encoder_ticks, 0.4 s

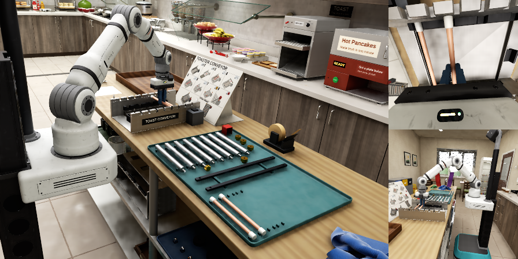R joints -38 49 78 0 53 123, 570 394 89, 0 0 -100, -100 -8 0, 11. Torso joints 582. Base. Camera -152 -1054 635, 50 77 -39, 85 -52 6
1620,2606,2938,2050,2648,3444,11,582,0,0,2048

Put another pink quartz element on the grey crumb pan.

1620,2635,2947,2051,2608,3443,9,582,0,0,2048
